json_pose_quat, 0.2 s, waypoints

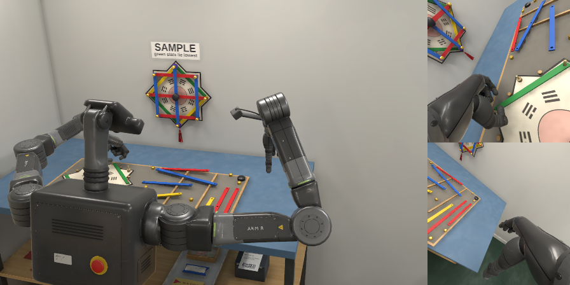R 365 -413 277, 0 0 -100, 100 0 0, 96, tips 15 -12 123, 21 106 124, 4 106 125, -13 107 122, -28 104 102. L 706 298 37, 0 0 -100, -67 74 0, 15, tips 17 -26 106, 17 -68 108, 6 -43 74, -10 -40 66, -22 -39 59. Base. Camera -836 -599 853, 88 27 -39, 28 -96 -3
{"right": {"position": [0.365, -0.413, 0.277], "rotation": [0.001, -0.707, -0.707, 0.000], "gripper": 0.096, "thumb": [0.015, -0.012, 0.123], "index": [0.021, 0.106, 0.124], "middle": [0.004, 0.106, 0.125], "ring": [-0.013, 0.107, 0.122], "little": [-0.028, 0.104, 0.102]}, "left": {"position": [0.706, 0.298, 0.037], "rotation": [0.000, 0.360, -0.933, -0.001], "gripper": 0.015, "thumb": [0.017, -0.026, 0.106], "index": [0.017, -0.068, 0.108], "middle": [0.006, -0.043, 0.074], "ring": [-0.010, -0.040, 0.066], "little": [-0.022, -0.039, 0.059]}, "base": [0.000, 0.000, 0.000]}

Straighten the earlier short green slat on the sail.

{"right": {"position": [0.366, -0.413, 0.277]}, "left": {"position": [0.706, 0.298, 0.024], "rotation": [-0.001, 0.362, -0.932, 0.001], "gripper": 0.018, "thumb": [0.016, -0.024, 0.106], "index": [0.017, -0.066, 0.108], "middle": [0.006, -0.044, 0.075], "little": [-0.021, -0.039, 0.059]}, "base": [0.000, 0.000, -0.001]}
